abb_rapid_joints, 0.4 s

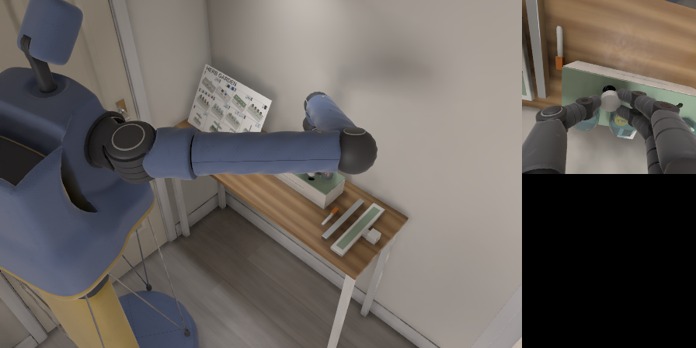R joints 101 67 -121 108 -63 -8 44, 691 -519 141, 14 -1 -99, 11 99 0, 24, tips 0 -24 176, 15 23 178, -15 23 178. Torso joints 822. Base. Camera -536 -935 1441, 61 32 -72, 47 -88 0
MoveAbsJ [101.4,67.3,-121.4,107.6,-63.0,-8.0,44.4], vmax, fine, tool0;
g_MoveTo 24.0;
Set_thumb [0.0,-23.6,175.8];
Set_index [15.2,22.6,177.6];
Set_middle [-15.2,23.2,177.8];
Set_torso [821.6];
Set_base [0.0,0.0,0.0];

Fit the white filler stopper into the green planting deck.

MoveAbsJ [100.9,67.3,-121.3,107.3,-62.3,-8.0,44.0], vmax, fine, tool0;
g_MoveTo 9.0;
Set_thumb [0.0,-10.4,170.8];
Set_index [15.2,12.7,174.4];
Set_middle [-15.2,12.4,173.8];
